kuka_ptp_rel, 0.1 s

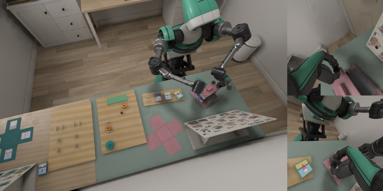R joints 107 34 -76 70 127 -107 -84, 518 -134 154, 0 0 -100, -66 75 1, 17, tips 15 32 124, 24 63 125, 6 64 125, -11 43 56, -22 42 51. L joints 137 1 -122 69 114 -110 147, 541 60 141, 1 0 -100, 9 -100 0, 17, tips 15 -30 124, 24 -62 125, 7 -62 125, -10 -43 56, -22 -42 51. Torso joints 173. Base. Camera 887 -566 1021, -43 8 -90, 25 97 -4

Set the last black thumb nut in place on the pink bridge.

R: GRIP(1.8)
L: PTP_REL {A1 -0.17, A2 -0.12, A3 -0.06, A4 -0.34, A5 -0.12, A6 0.01, A7 -0.18}
L: GRIP(2.0)
